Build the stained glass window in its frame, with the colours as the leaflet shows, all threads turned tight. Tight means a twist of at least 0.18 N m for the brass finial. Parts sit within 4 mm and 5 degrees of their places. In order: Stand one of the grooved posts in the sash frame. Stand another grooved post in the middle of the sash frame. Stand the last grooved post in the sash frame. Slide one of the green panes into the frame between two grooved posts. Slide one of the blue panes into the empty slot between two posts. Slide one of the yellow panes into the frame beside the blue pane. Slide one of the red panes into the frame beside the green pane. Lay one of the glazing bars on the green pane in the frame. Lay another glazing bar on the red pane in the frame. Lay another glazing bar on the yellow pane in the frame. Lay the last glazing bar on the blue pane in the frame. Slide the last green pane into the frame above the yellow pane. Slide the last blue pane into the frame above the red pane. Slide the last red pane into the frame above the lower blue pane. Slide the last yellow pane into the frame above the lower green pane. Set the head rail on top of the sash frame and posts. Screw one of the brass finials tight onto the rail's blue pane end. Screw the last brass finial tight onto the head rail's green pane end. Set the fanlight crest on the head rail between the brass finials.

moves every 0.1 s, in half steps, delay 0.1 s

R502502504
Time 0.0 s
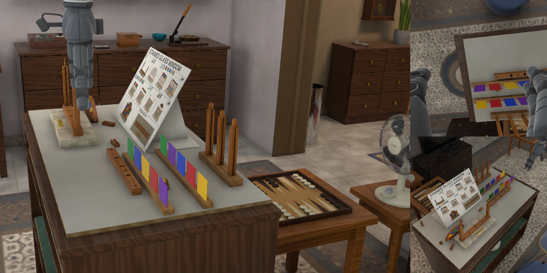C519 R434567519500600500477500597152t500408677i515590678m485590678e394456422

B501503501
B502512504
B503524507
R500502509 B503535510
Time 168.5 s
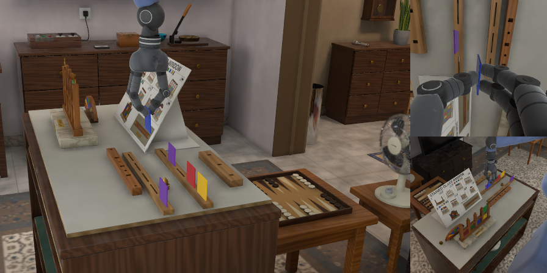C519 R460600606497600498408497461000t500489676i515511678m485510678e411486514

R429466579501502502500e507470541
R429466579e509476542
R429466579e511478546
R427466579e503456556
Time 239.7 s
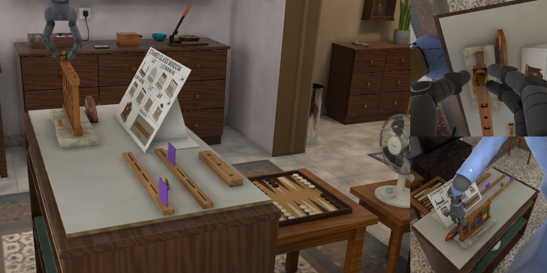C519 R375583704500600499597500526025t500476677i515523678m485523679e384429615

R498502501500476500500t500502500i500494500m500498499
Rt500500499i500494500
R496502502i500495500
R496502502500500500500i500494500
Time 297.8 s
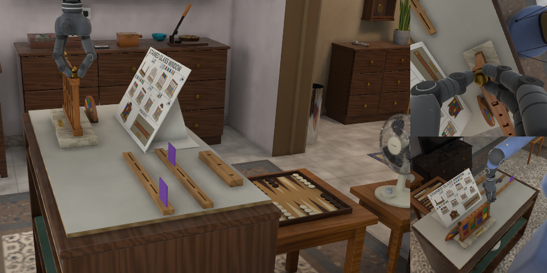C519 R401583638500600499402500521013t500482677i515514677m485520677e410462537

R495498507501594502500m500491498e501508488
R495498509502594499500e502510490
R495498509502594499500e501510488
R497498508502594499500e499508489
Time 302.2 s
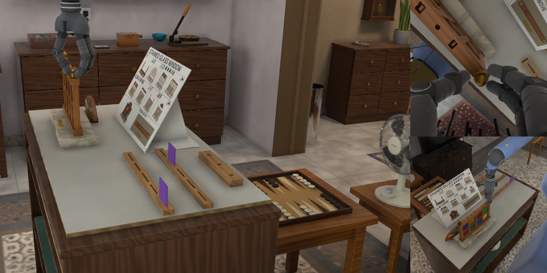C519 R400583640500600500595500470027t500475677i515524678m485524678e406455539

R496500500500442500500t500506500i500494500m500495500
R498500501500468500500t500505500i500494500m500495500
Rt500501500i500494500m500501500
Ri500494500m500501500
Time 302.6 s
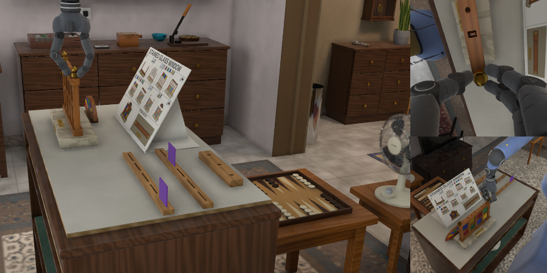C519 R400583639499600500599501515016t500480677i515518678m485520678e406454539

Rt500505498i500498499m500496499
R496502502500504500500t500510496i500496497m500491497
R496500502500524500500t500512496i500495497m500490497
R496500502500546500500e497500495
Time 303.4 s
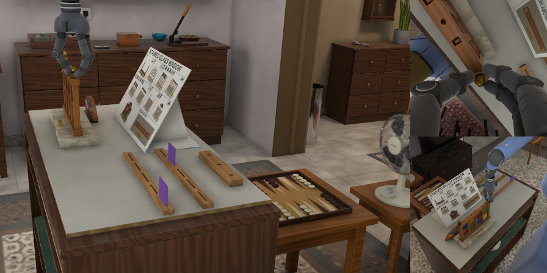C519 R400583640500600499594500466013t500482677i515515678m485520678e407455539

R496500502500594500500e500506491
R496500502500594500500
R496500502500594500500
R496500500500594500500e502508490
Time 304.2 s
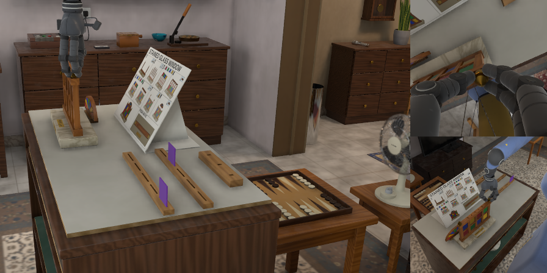C519 R401583640500600500479500402012t500483676i515515677m485520678e408458538

R493498503500594500500e501506493
R493498503500594500500e501506493
R493500503500594500500e502508490
R492498506500592500500e504510489
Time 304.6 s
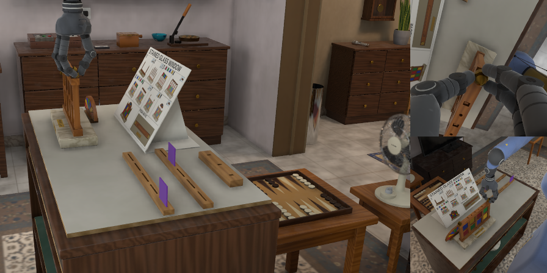C519 R401583639500600500420500440012t500482676i515515677m485519678e409460537

R492498506501592502500e502510490
R494500505501594502500e500508491
R495498507500594500500e502508490
R495498507500594500500e502510490
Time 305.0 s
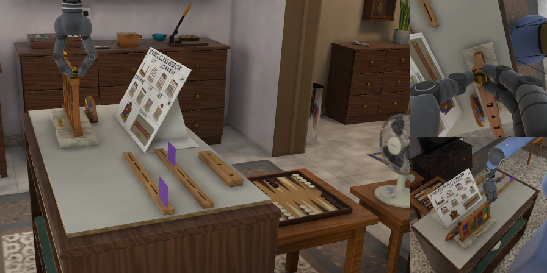C519 R401583638499600499400500507012t500482676i515514677m485518678e410461537

R495500507502594499500e502510490
R497498508502594499500e501510488
R497498508500594500500
R497498508500594500500e502508490
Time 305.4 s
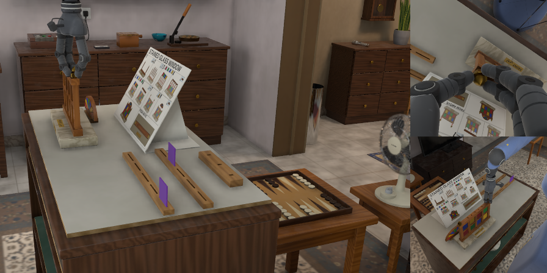C519 R400583638500600499429500571012t500481676i515513677m485518677e410463536

R497498508502594499500
R498498505502594499500e498506487
R498498505502594499500i500495498
R498498505500594500500t500508497i500497499m500495498e499506489
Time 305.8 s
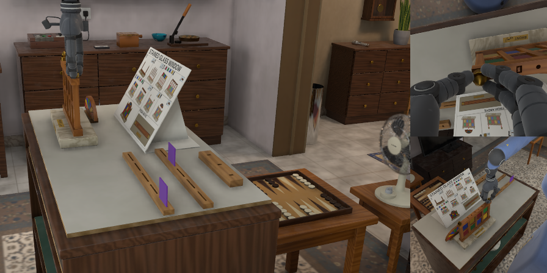C519 R400583638500600499493501600012t500481676i515513677m485518677e411465536

R498498505500594500500t500501500i500499500m500499500
R498498505502590499500t500498500i500501500m500501500e498506492
R499500503502576499500t500498500i500503500m500502500
R498500501500550500500t500497500i500505500m500504500
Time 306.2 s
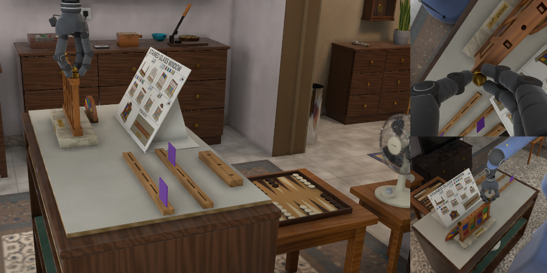C519 R400583639499600500559501580015t500478677i515513677m485518678e412466536

R498500501500504500500t500497499i500509500m500505500
R496500502500460500500t500497499i500509500m500503500
R496500502500430500500t500499500i500506501e493492495
R498500501499412498500m500501500
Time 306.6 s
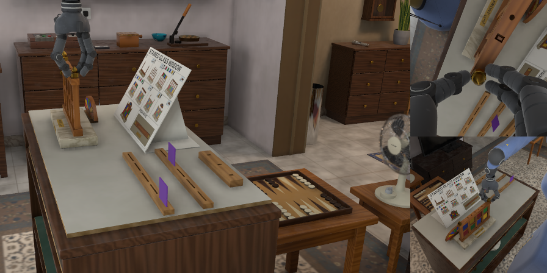C519 R400583639499600500565501576025t500475676i515521677m485523678e412467535

R498500501499406498500e495492494
R498502501500406500500
R500502500500408500500e494494492
R500502500500408500500
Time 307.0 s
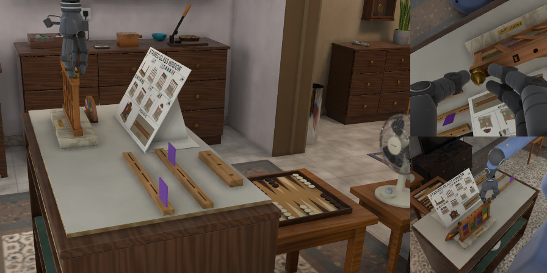C519 R400583639500600500502500600027t500475677i515524678m485524678e411465536

R497500504500406500500e496492495
R497500504500406500500
R499500503500406500500e494492496
R499500503500406500500
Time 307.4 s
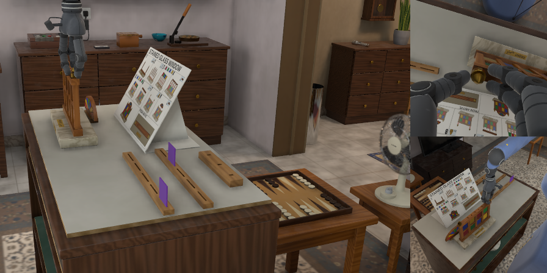C519 R400583639500600500436500577027t500475677i515524678m485524678e411464536

R499500503500406500500e496494495
R497500504500406500500
R497500504500406500500e494492496
R497500504502406499500
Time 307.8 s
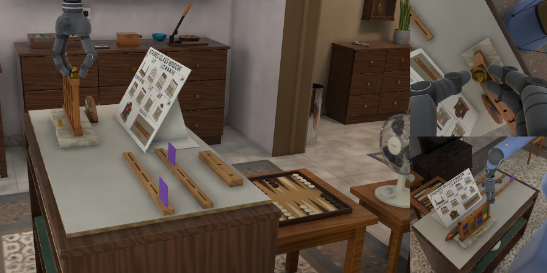C519 R401583639499600500401499516027t500475677i515524678m485524678e410462537

R496500502502406499500e492492497
R496502502499408498500
R495500504499408498500
R495500504500406500500e496494495
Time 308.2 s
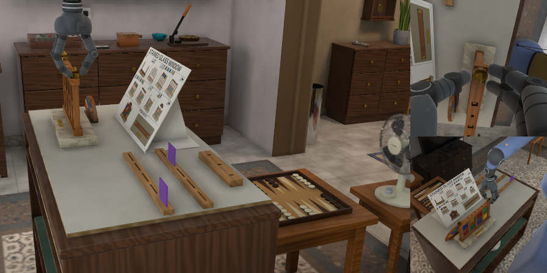C519 R401583640500600500415499448027t500475677i515524678m485524678e409460538

R496500502500406500500
R496500502500406500500e493492495
R494502501500406500500
R494500501500406500500e495492494
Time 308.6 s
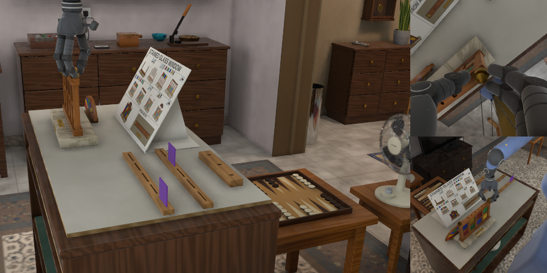C519 R400583640500600500470499405027t500475677i515524678m485524678e408459538

R496500502500406500500
R496502502500406500500e493492495
R496502500500406500500
R496500500500408500500e492492493
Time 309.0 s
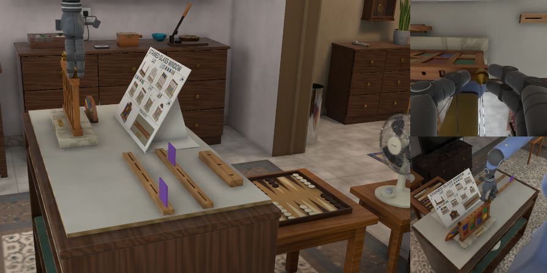C519 R400583640500600499540500409027t500475677i515524678m485524678e408457539

R496500500500408500500
R496500500500406500500e494494492
R496500500500406500500
R496500500500412500500t500505500i500495500m500496500e494494492
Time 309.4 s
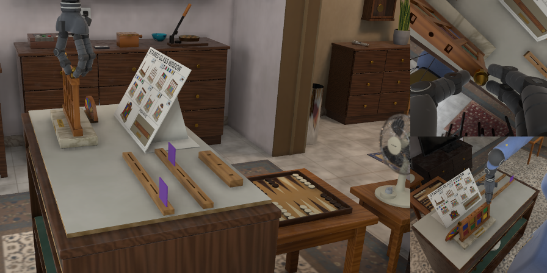C519 R400583640500600500590500457027t500475677i515524678m485524678e406455539

R496502500500426500500
R498502501500446500500t500505500i500495500m500496500
R498500501500472500500t500505500i500494500m500501500e497496493
Rt500501500i500495500m500501500
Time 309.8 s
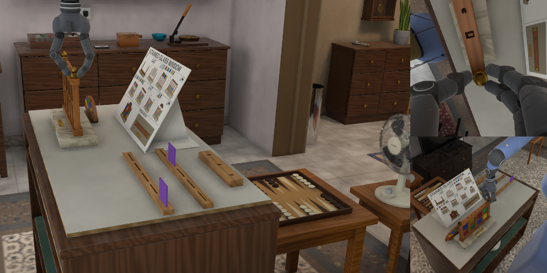C519 R400583639500600500599500512019t500479677i515520678m485521678e406455539

Ri500494500
Rt500503499i500499499m500499500
R498502501500508500500t500509497i500496498m500495499
R496502502500528500500t500512496i500494497m500493498
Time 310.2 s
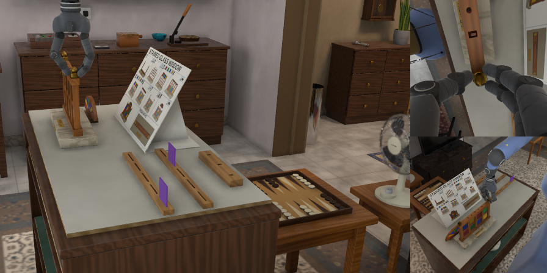C519 R400583639500600500599500515017t500480677i515516679m485522678e406454539

R496500502500552500500t500508497i500496498m500496498
R499500503500574500500t500508497i500494498m500495498e499504494
R499500503500588500500t500510496i500493497m500493498
R497500504499592498500t500511496i500492497m500492498
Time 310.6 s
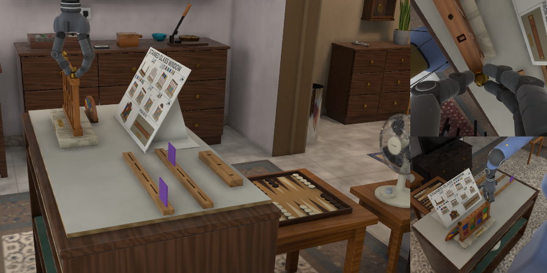C519 R400583640499600500598501479014t500482677i515516678m485521677e406455539

R496500502500594500500t500512495i500491497m500491497e502506495
R496500502500594500500t500513494i500490496m500490496
R496500502500594500500
R496500500500594500500t500512495i500489496m500490497e500508491
